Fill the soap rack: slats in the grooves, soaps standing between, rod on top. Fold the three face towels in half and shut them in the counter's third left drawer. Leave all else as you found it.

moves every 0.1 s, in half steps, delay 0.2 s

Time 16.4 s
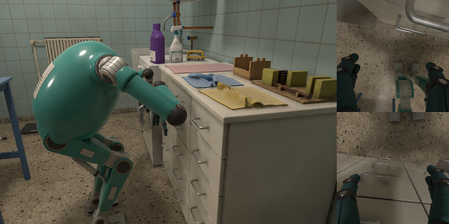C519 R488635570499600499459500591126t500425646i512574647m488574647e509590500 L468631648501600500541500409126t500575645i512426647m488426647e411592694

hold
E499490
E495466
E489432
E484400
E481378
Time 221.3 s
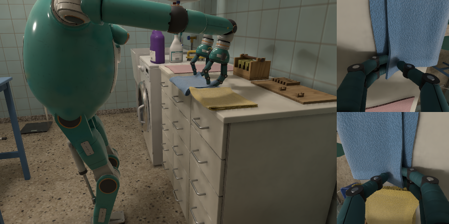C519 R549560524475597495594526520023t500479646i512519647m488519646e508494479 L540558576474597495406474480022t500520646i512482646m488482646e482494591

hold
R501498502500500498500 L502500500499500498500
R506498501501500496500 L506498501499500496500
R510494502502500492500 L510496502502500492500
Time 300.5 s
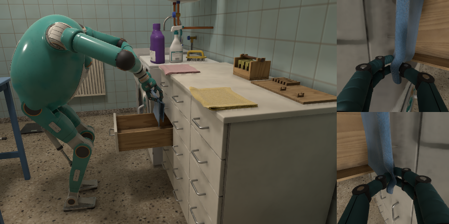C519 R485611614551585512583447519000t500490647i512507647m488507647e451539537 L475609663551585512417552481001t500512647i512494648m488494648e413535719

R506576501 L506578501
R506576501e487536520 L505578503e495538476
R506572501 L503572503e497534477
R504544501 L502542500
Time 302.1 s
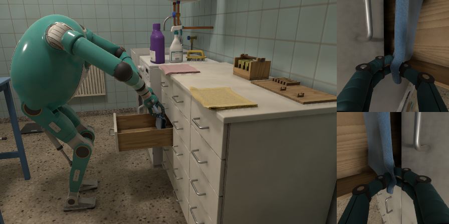C519 R487633615551585512583447519000t500490647i512507647m488507647e447550542 L477631663551585511417552481001t500512647i512494648m488494648e411547713

hold
hold
hold
hold
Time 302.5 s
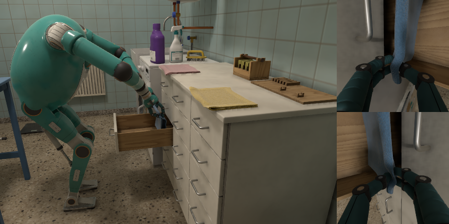C519 R487633615551585512583447519000t500490647i512507647m488507647e447550542 L477631663551585511417552481001t500512647i512494648m488494648e411548713

hold
hold
hold
hold
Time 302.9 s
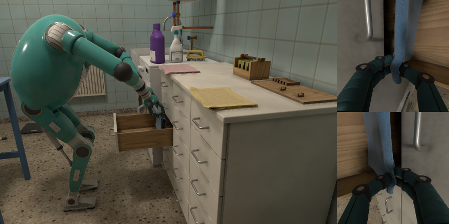C519 R487633615551585512583447519000t500490647i512507647m488507647e447550542 L477631663551585511417552481001t500512647i512494648m488494648e411548713

hold
hold
hold
hold
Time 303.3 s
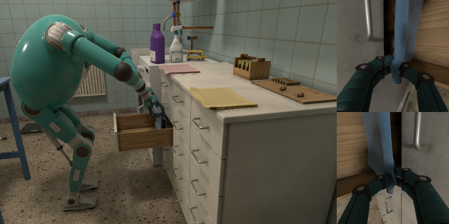C519 R487633615551585512583447519000t500490647i512507647m488507647e447550542 L477631663551585511417552481001t500512647i512494648m488494648e411548713

hold
hold
hold
hold
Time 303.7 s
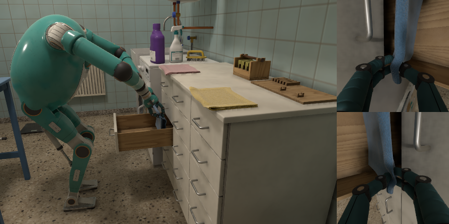C519 R487633615551585512583447519000t500490647i512507647m488507647e447550542 L477631663551585511417552481001t500512647i512494648m488494648e411548713

R489504495500500502500 L489504495500500502500
R478508491499500504500 L478508491499500504500
R472512487499500504500 L472510489499500504500
R470512487499500504500 L472512489499500504500
R468522488499500506500 L467522490499500506500
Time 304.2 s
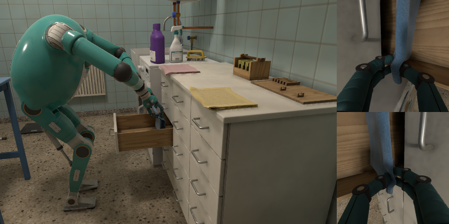C519 R484634614550586511584449519000t500490647i512507647m488507647e446551540 L474633662550586511416551481001t500512647i512494648m488494648e410549713

R465532490498500508500 L463532491499500506500
R463538491498500508500 L461538491499500506500e491518496
R463538491499500506500 L463538491499500506500
R461538491499500506500e489516502 L463538493498500508500
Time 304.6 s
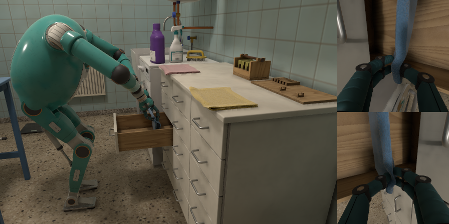C519 R477639611546588511586453519000t500490647i512506647m488507647e444555539 L467638660546588510414547481001t500512647i512494648m488494648e408552712

R463536491499500506500 L463536491498500508500
R463536489498500508500 L463536491499500506500
R465536490498500508500 L465534492499500506500
R479522495 L477522494
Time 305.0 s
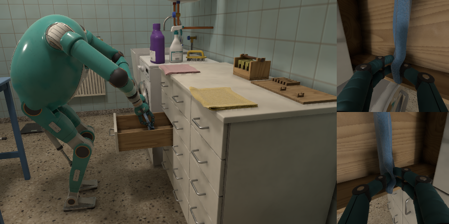C519 R469647610542590510588457520000t500490647i512506647m488507647e441559539 L459646658542590509412543480001t500512647i512494648m488494647e406557711

R492508498 L492508498
hold
hold
hold
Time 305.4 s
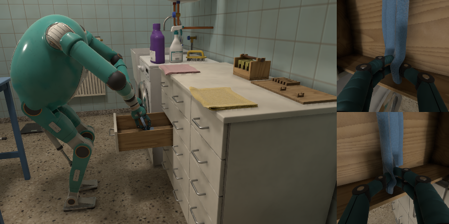C519 R465651609540591509589459520000t500490647i512506647m488507647e440560539 L455650657540591509411541480001t500512647i512494648m488494647e404559710

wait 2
R484518496500500502500 L484516498499500504500
R471534493499500506500 L468534495499500506500
R461542491498500508500 L461542493498500508500e490520489
R463540491498500508500 L463540493498500508500e492516490
R463542491498500508500 L463540493498500508500
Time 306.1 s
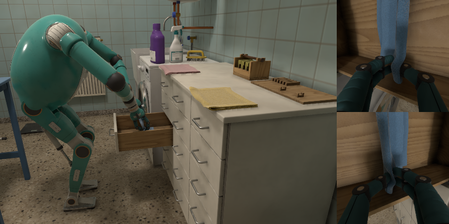C519 R461655608538592509590461520000t500490647i512506647m488507647e438562539 L451654656538592509410539480001t500512647i512494648m488494647e403561710

R465540492499500506500 L463540493499500506500
R467536492499500506500e488514507 L466536494499500506500
R469534493498500508500 L468534495498500508500
R475530494498500508500 L473530494498500510500
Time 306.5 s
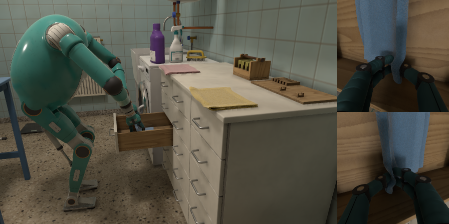C519 R452665606533594508592467521000t500490647i512506647m488506647e434568541 L442663655533594508408533479001t500512647i512494648m488494647e400566707

R475530494498500508500 L475528494498500508500
R483518494 L484516496499500504500
L494506499
R500500498500500502500
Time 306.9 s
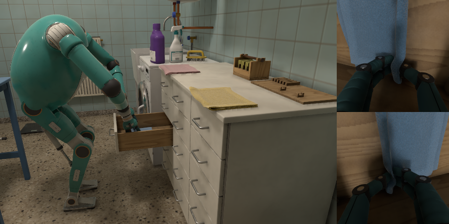C519 R447671605528596506594472521000t500490647i512506647m488506647e431570542 L437670653527596506406528479001t500512647i512494648m488494647e398569705

hold
hold
Ri500487494
Rt500512493i500494496m500494496 Lt500488493i500508495m500507496
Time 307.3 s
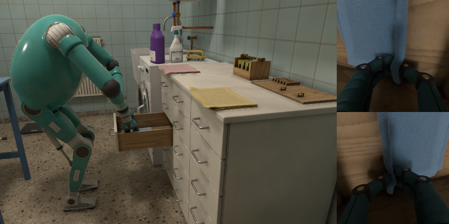C519 R446671605527596506594473521000t500490647i512506647m488506647e431570542 L436670653527596506406528479001t500512647i512494648m488494647e398569705

Rt500496497i500509499m500508499 Lt500503497i500492498m500491498
Rt500485499i500518500m500518500 Lt500514498i500483499m500483499
Rt500483499i500520500m500520500 Lt500516499i500480500m500479500
R500500502t500485500 L500500500t500514500i500483500
Rt500493500i500507500m500507500 Lt500506500i500492500m500492500
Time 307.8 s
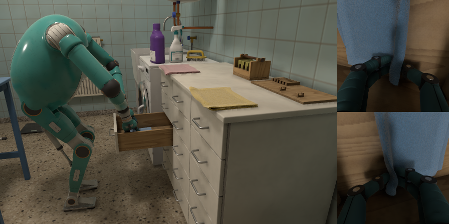C519 R446671605527596506594473521017t500482645i512516646m488516646e431570542 L436670654527596506406528479016t500519645i512485646m488485646e398569705

Rt500498500 Lt500501500m500498500
hold
R498500500500500502500t500501500 L498498500499500504500
R494498499499500506500m500499500 L494498499498500508500
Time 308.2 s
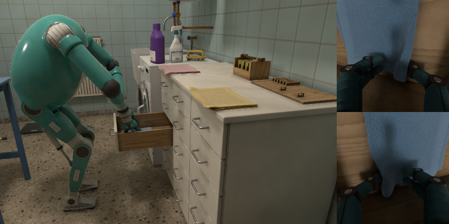C519 R446671605527596506594473521038t500472645i512526646m488527647e431570542 L436670654527596506406528479037t500528645i512474646m488474646e398569705

R492496498497500512500 L492496498497500512500
R490492498496500518500 L490494498496500516500
R488490497496500518500 L488488497496500518500e518482504
R488484497496500516500 L488482497496500516500
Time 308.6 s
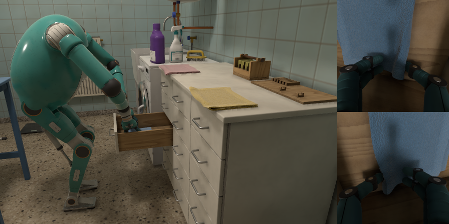C519 R445671605521598505595479521037t500473645i512526646m488526647e432569542 L435669653521598505405521478037t500528645i512474646m488474647e398568705

R490472498497500512500 L490472498497500512500
R496460499 L498460500
R508442502502500492500e521472482 L510442502501500494500
R518434504504500482500e522470478 L519434505504500482500
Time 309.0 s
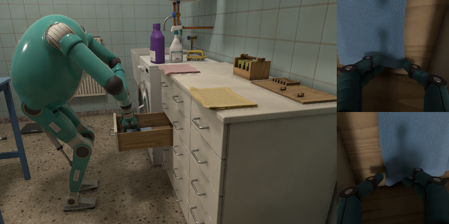C519 R442666604511599503597489522036t500473645i512526646m488526647e435566541 L432664653511599503403511478037t500528645i512474646m488474647e401564707

R514454503503500486500 L514454503504500484500
R506484501 L504484501
L502498500
R500500500
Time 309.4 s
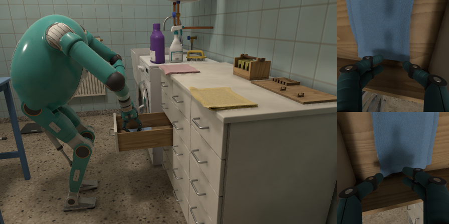C519 R445655605519598505596480521036t500473645i512526646m488526647e439561537 L435654653520598504405520478037t500528645i512474646m488474647e402560712

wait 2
L500502500
hold
L498502500
hold
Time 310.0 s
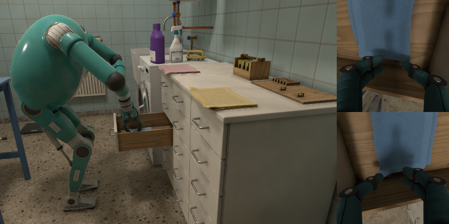C519 R445655605519598505596480521036t500473645i512526646m488526647e439561537 L435654653520598505404520478037t500528645i512474646m488474647e402560712

hold
hold
R514460503503500486500t500491500i500508500m500509500 L514458501503500488500t500509500i500491500m500491500e508480510
R526418504506500475500t500489500i500510500m500511500 L528416505506500475500t500511500i500489500m500489500e511466521
